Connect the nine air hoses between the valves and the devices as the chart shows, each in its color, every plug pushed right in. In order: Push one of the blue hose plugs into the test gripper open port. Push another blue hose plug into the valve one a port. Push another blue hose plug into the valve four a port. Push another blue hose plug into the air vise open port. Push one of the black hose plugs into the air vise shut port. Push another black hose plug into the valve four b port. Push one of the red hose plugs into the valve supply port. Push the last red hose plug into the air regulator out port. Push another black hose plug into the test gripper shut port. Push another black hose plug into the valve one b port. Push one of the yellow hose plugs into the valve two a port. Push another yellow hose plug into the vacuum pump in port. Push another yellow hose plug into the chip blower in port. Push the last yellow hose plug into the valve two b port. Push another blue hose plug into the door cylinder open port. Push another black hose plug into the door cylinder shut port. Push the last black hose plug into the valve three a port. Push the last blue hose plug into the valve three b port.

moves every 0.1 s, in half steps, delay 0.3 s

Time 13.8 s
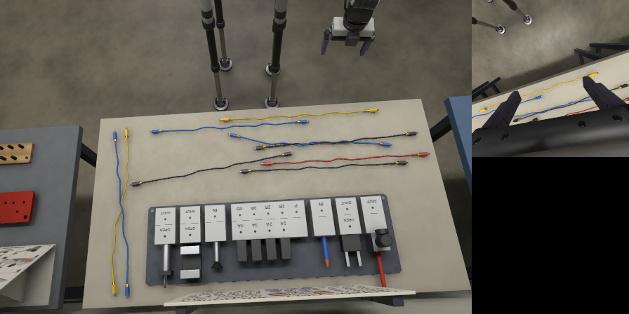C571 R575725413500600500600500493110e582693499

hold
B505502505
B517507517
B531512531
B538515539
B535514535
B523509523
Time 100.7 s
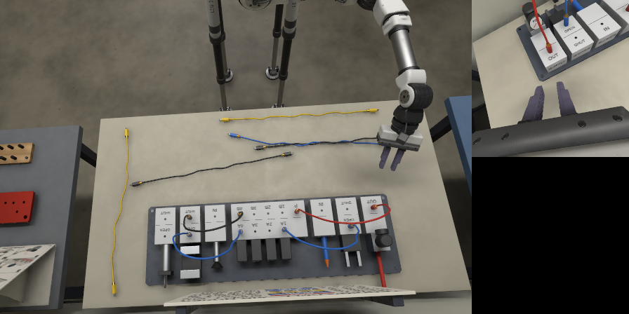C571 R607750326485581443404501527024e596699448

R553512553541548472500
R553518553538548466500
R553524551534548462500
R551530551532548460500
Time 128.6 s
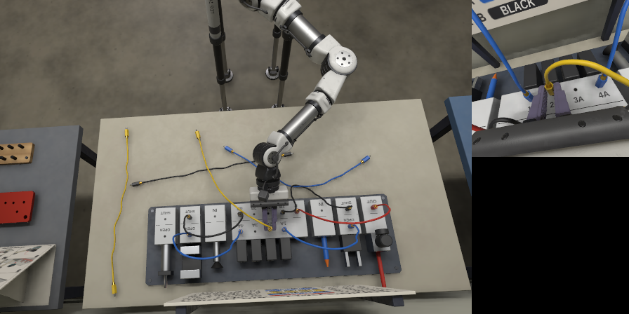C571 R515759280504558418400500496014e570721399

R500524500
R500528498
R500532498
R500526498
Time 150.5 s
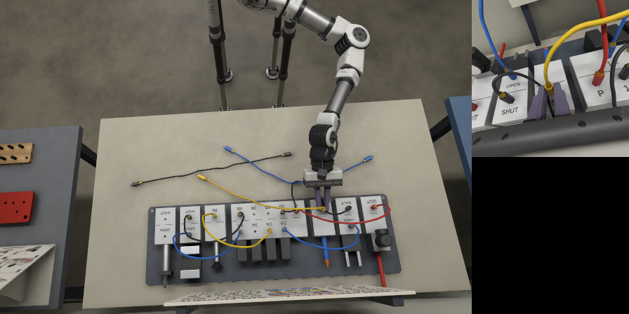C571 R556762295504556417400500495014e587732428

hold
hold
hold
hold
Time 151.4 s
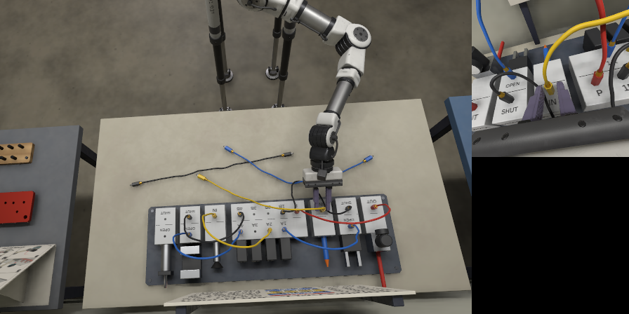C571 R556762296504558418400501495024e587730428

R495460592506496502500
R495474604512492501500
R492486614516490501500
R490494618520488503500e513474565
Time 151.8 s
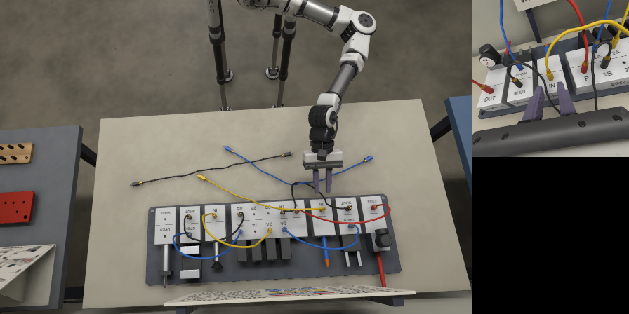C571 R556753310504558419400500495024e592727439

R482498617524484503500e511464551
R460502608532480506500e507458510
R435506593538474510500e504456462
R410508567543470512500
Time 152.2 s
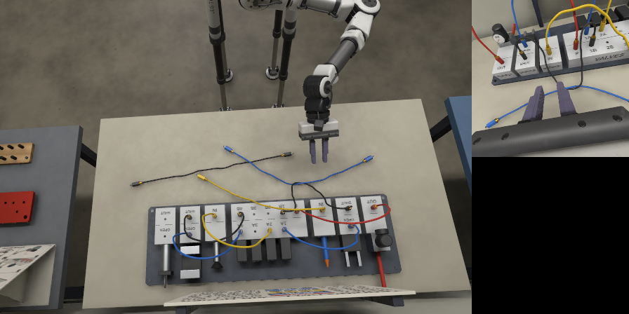C571 R554749334509566425401500488024e596723454

R394510545545468514500
R382510530547468518500
R379510522545468520500e449458355
R377510518545466524500e444446373
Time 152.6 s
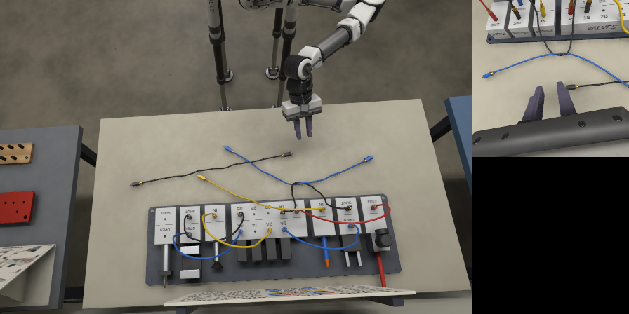C571 R542750354516583447405499470024e596714448

R375510518543466526500
R375512516540466530500e441496407
R375514508538466532504
R380516488534468534500
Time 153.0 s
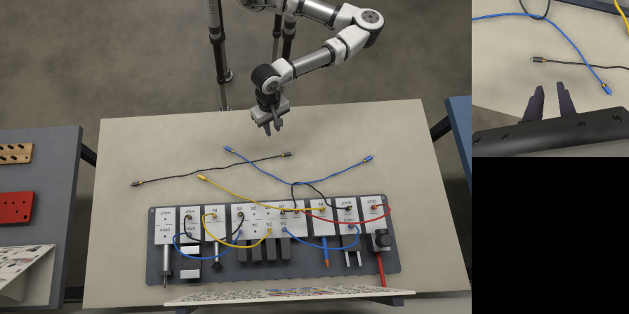C571 R517752359511597481415500448024e586706418

R388522466530472534500
R403528441525476527500
R418532422517480523500
R426532412513482521500
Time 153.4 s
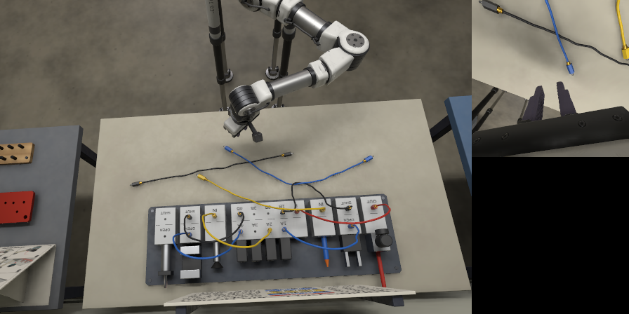C571 R490755361490599510430500428024e573709400

R433532408511484521500
R441532411507486518500
R448530419505488516500
R461520440503492510500
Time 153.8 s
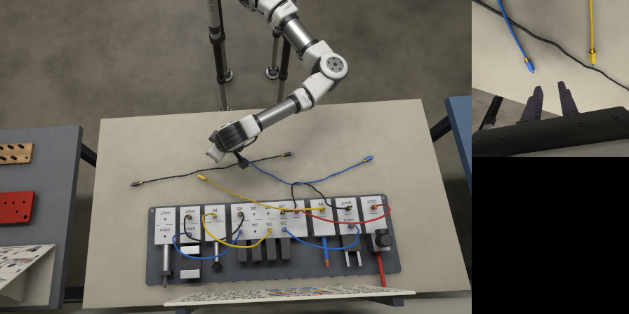C571 R471761346470593522443501418028e559717389

R474514461502494506500
R489506479500496504500
R498502492
hold
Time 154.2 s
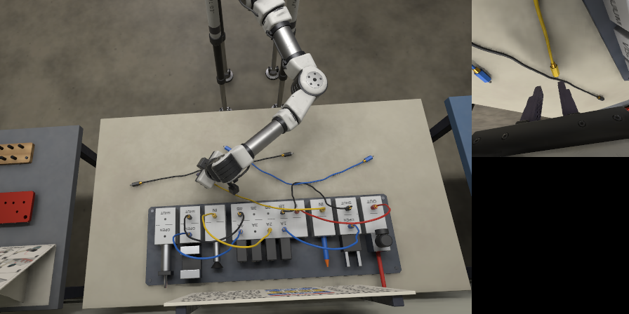C571 R459767330458587525450501414028e545722382

hold
hold
hold
hold
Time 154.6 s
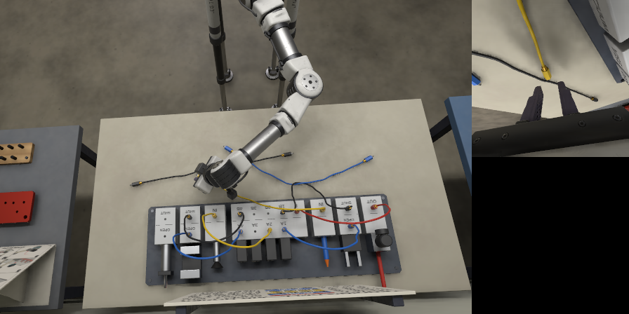C571 R458768327457587525451500413028e543723381

hold
R500498500
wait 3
R502514502502498506500
R502526504505498510500
R502534506505498510500
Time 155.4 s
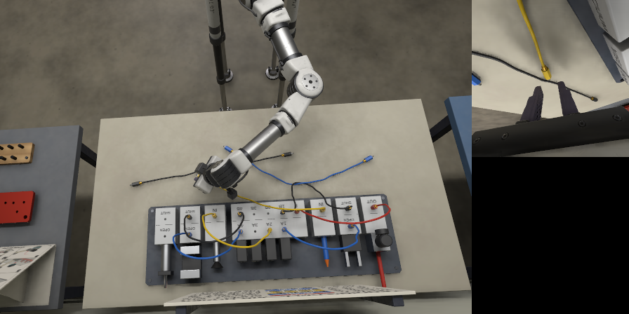C571 R458767327457587525451500413028e543722381

R500534504506498508500
R500532502
R500526500500498502500e498522506
R500516502
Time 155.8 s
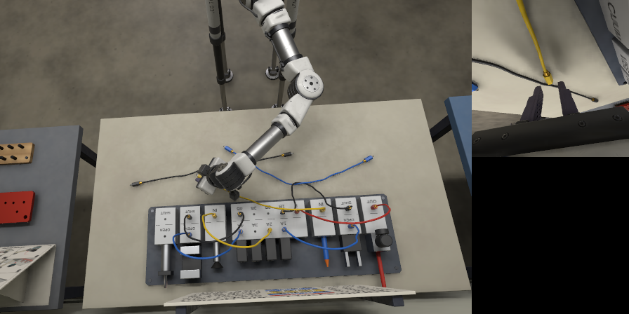C571 R458772328451583526452500412028e544727382

R500506500500500500500
R500504500
R500504500500500500473
hold
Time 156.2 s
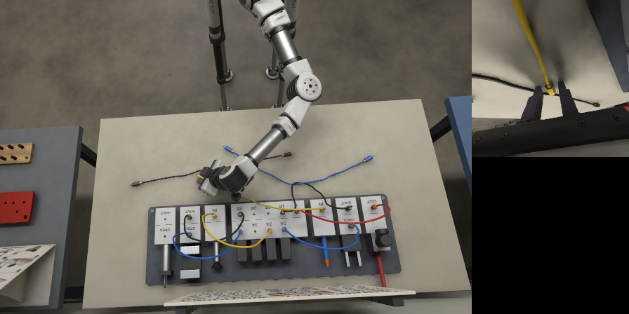C571 R458777328449582527453500412027e544731384

hold
hold
hold
hold
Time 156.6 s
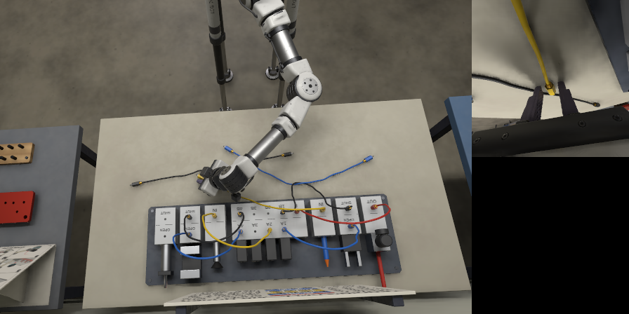C571 R458777328449582527453500412028e544731384

hold
hold
R498502500
R498490498498502498500
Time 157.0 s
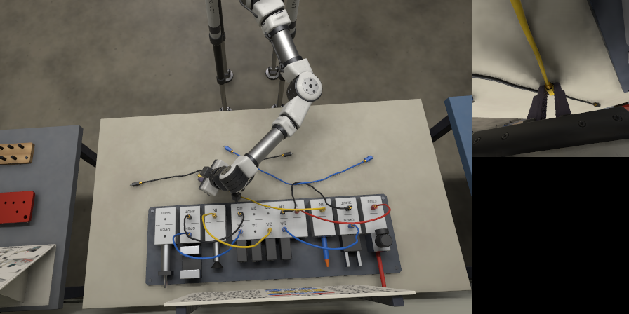C571 R458777329449582527453500412014e544731384

R498472498496504494500
R500440498495508490500
R506418498491512484500
R528416491481522473500
R555424485474530463500
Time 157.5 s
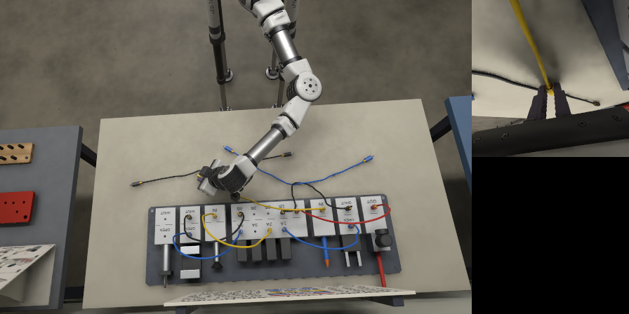C571 R458775328451583527452500412014e544729383

R573440480468534458500
R581458480464536458500
R585470480462536460500
R585472480460536464500
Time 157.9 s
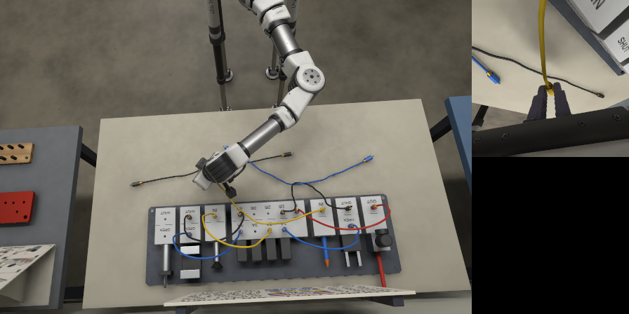C571 R464758326472594521439499421014e543712379

R587474482456536468500e560460537
R587476484454536470500
R587480484451534473500
R585482480451534475500
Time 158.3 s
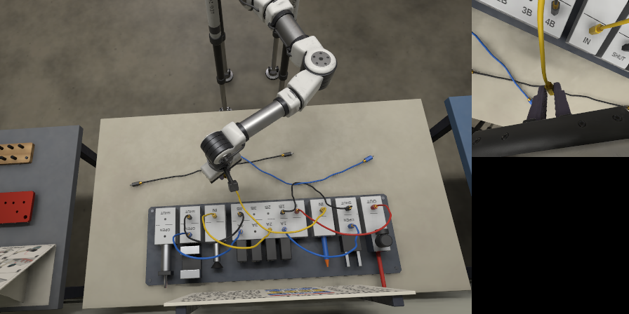C571 R482750322503600496420500440014e550698383

R579490474451534479500
R570502464451534483500
R555518451454532490500
R537530440460526492500
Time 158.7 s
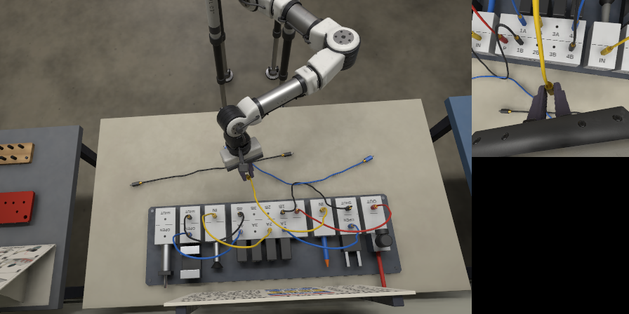C571 R501746318516589458407500463014e566692394

R520540433468520496500
R508542432476516497500
R503534448482512499500
R500524466488508499500
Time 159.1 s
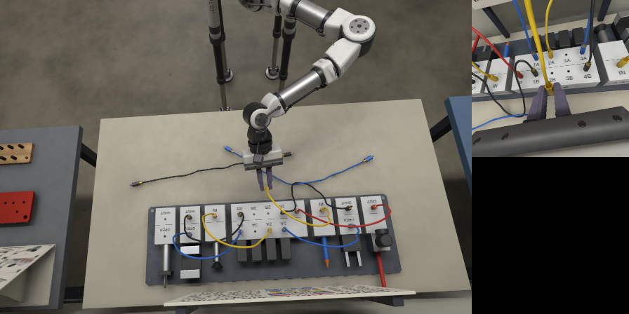C571 R513749308511569428401500486014e577697406

R501512482
hold
hold
hold
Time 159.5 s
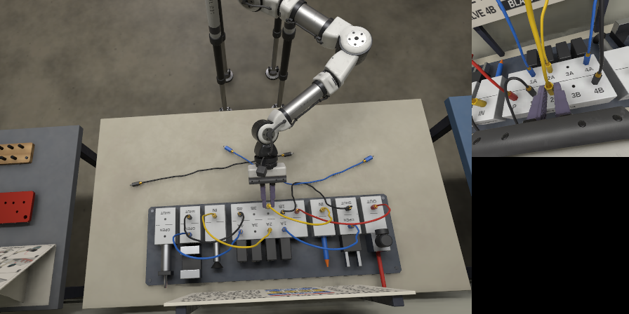C571 R514756297504558419400500495014e577707405

R500506492
R501512486
R501516488
R500516494
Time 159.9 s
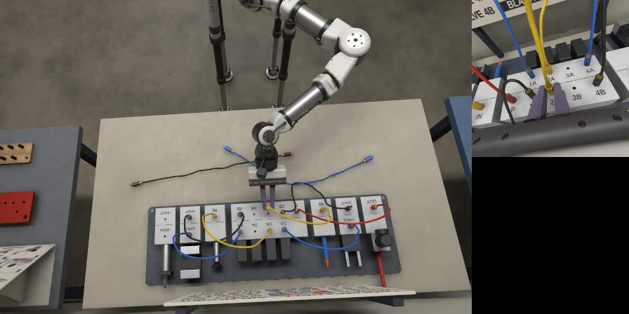C571 R514756296504558418400500496014e577708405

R500516498
R500518498
R500518500e500506500
R500522500e500506500
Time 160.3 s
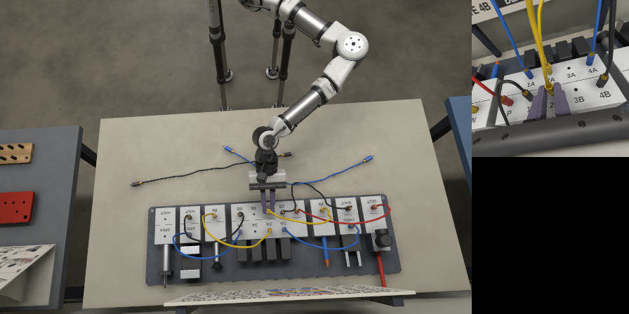C571 R514760294504558418400500496014e576710404

R500526498
R500530498
R500526498
hold
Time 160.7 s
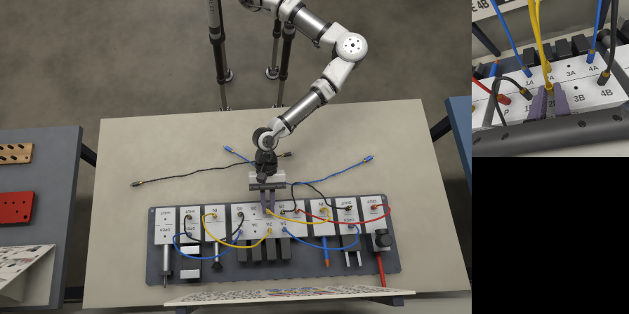C571 R514761294504556417400500496014e576711404

hold
R500512498504500500514
R500504498504500500510
R500502500
hold
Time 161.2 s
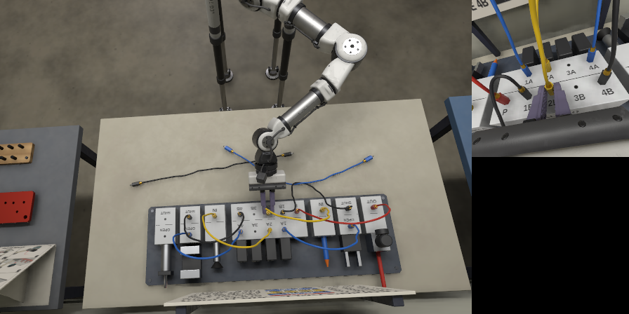C571 R514762294504556417400500496014e576713404

R500496500
hold
hold
hold
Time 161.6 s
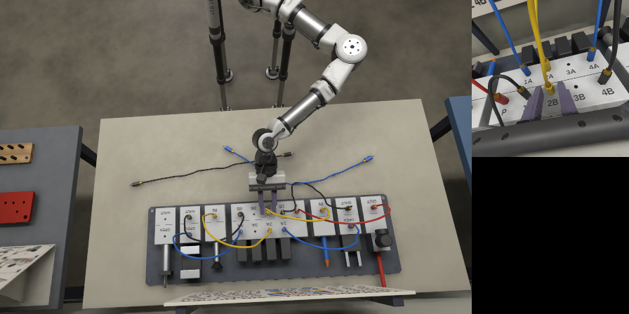C571 R514763294504557418400500496024e576712404

R499492512
R499482528
R498466548e519474523
R497456562502498502500e526464531
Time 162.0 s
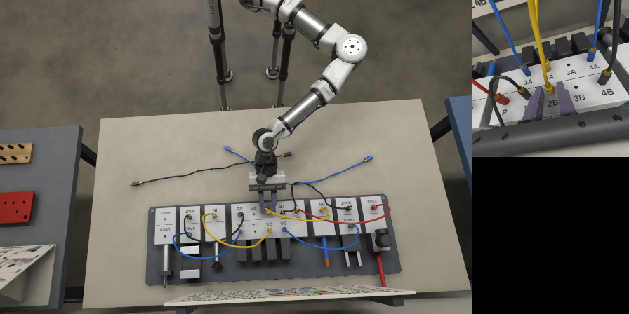C571 R514762294504557418400500496024e576712403

R490454574510494503500
R482462577520490501500
R472470575536480504500
R464484572548472508500
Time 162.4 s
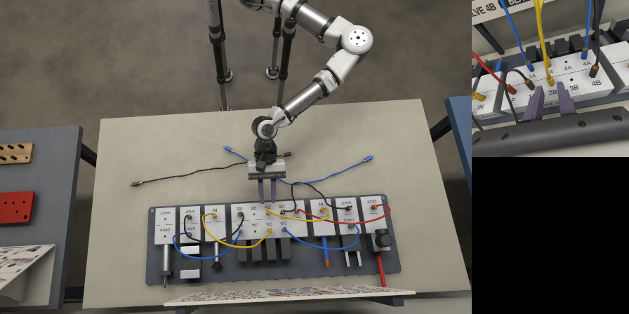C571 R514755303504557418400500495024e580707408

R457494566554468511500
R457500562555468515500e453474449
R455504558555468519500e458490456
R457508556555468521504
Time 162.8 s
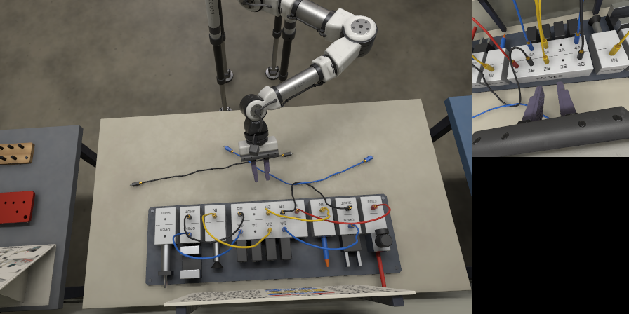C571 R508749319512575435402499482024e578698406

R457518554555468525500
R457522550551468527500
R459530548548468531500
R460534544546468532500
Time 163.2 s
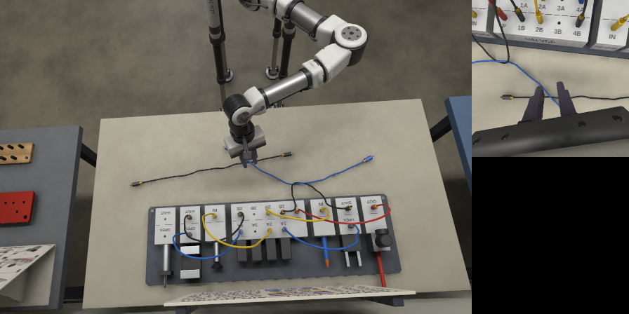C571 R499750332512595472409499459024e569696397

R462542542544468536500
R462544542540468538500
R466544538536470538500
R470538535530474534500
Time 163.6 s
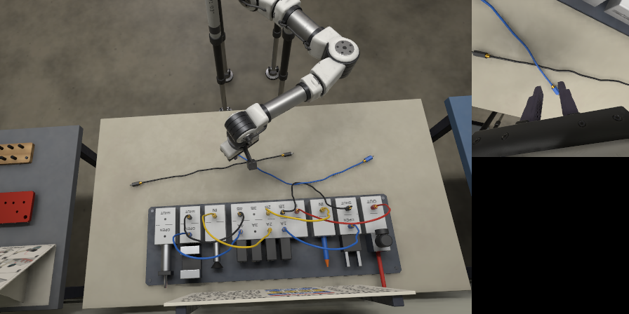C571 R491756342492599509421500438028e566705393

R479530525523480527500
R487518517513488519500
R494508508508494508500
R498502502502498502500
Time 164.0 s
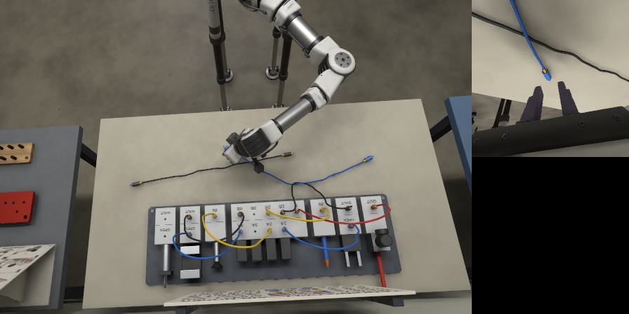C571 R483765351462588530437500422028e568722398

hold
hold
R502516502
R502530504
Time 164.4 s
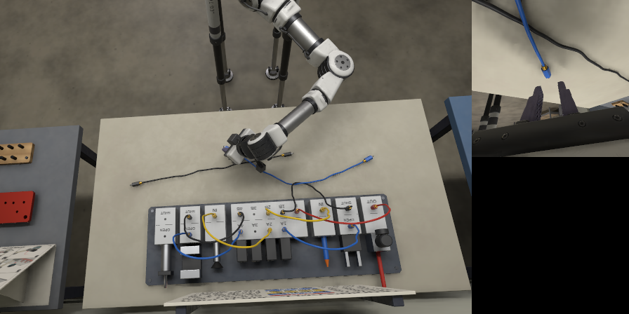C571 R481767353453582534442500419028e569728400

R502536504
R500534502e498522508
R500530502
R500524500
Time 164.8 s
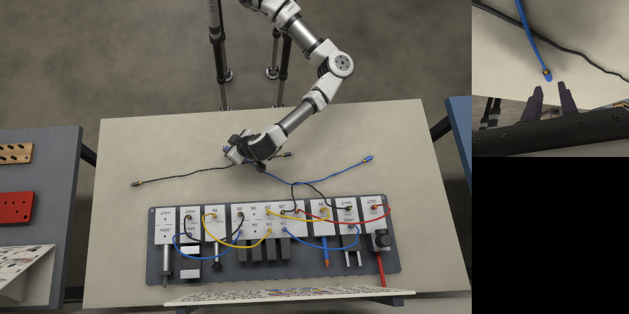C571 R482770353453582533442500419028e569729401

R500514500
R500506500
R500504500500500500472
hold
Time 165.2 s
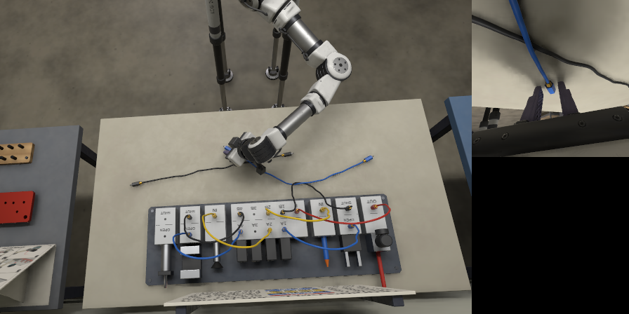C571 R482777354453582533442500419028e569733402

hold
hold
hold
hold
hold
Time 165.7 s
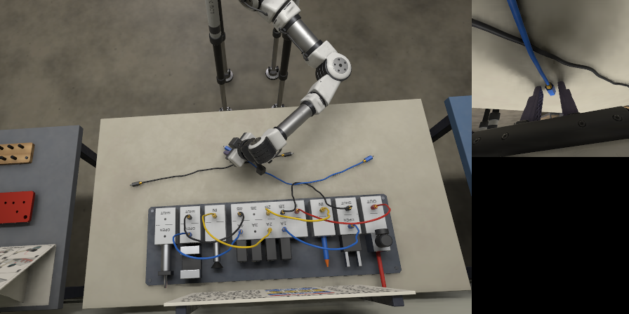C571 R482777354453582533442500419028e569733402

hold
R492488500
R484472499500498500500
R464460500500494500500
R442456503498488500500
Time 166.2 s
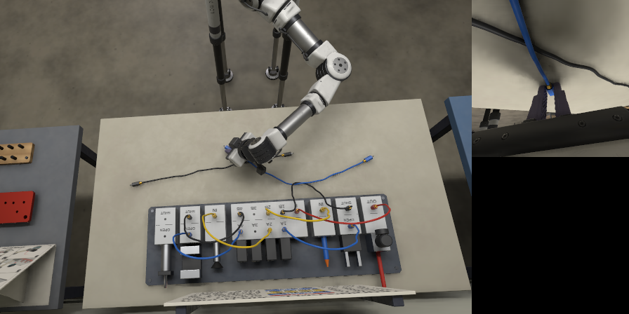C571 R482777354453582534442500419014e569733402

R418468506498482498500
R404480507498478498500
R398486507498478498500e460496464
R400488505498480498500e452498461
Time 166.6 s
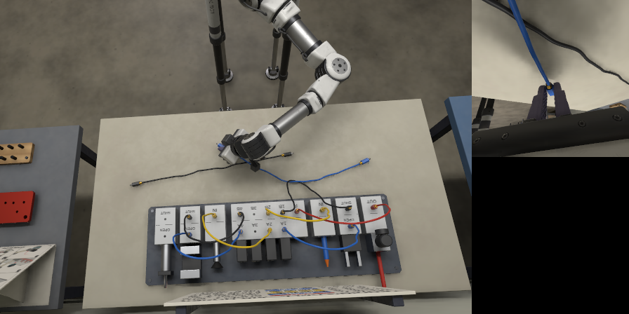C571 R475770354452582531446500416014e567729399

R406490505498484498500
R414492504498488498500
R420494504
R424494502500496498500
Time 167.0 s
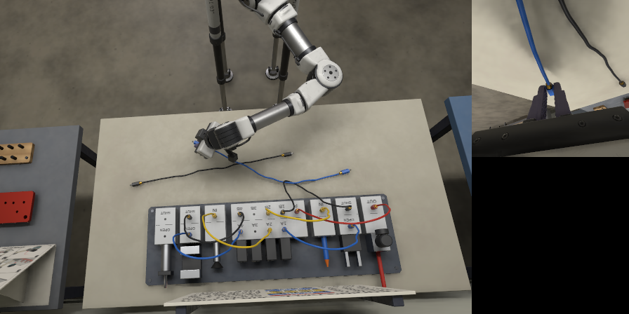C571 R453766356450584522459500409014e558728391

R426494500
R424496500498498498500
R424496502496500498500
R426496502
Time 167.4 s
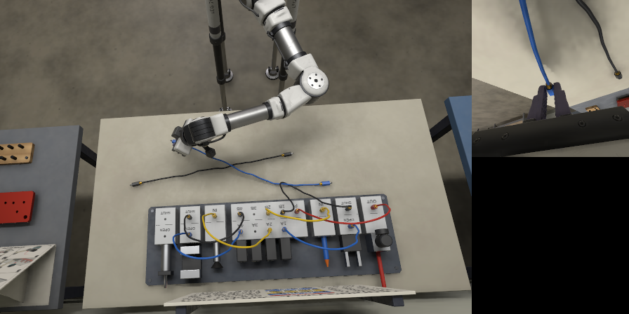C571 R436765356451585519465501406014e546724383

R426496500498502498500
R426496500498502496500
R424496502
R424494502498500498500
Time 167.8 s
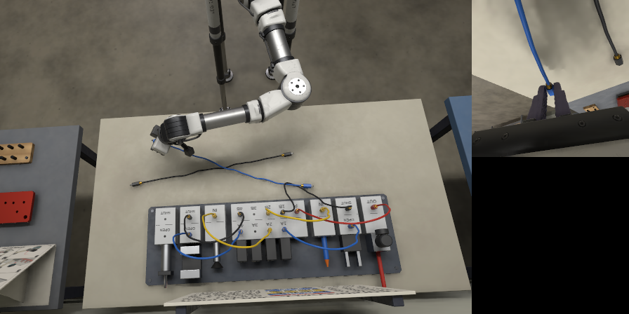C571 R419764357452586518465500406014e532721377

R426496500498500498500
R428496500498502498500e428496496
R442496501
R458498500498500498500
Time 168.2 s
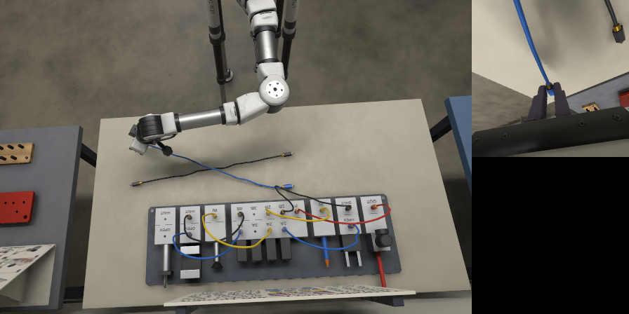C571 R403763357454587518464500407014e516718373

R478498499
R492498502500500500500
hold
R502500500
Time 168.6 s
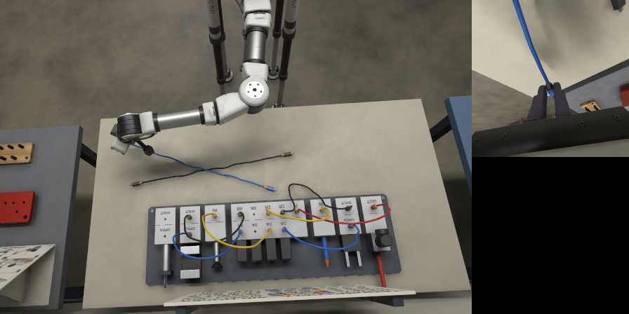C571 R390762357456588517463500407014e503717372

hold
hold
R500500498
R507496488498504494500
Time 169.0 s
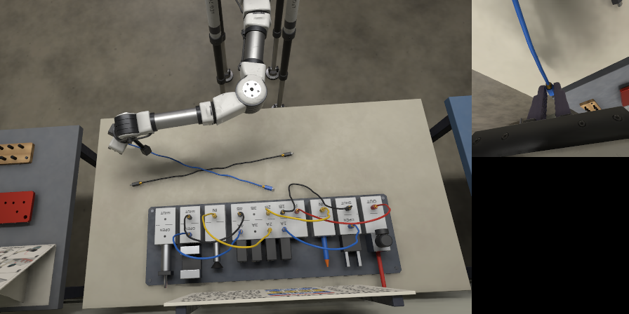C571 R389762357456588517463500407014e502716373

R515490475495510488500
R528484455489520477500
R539478438482530467500
R550472422476536459500
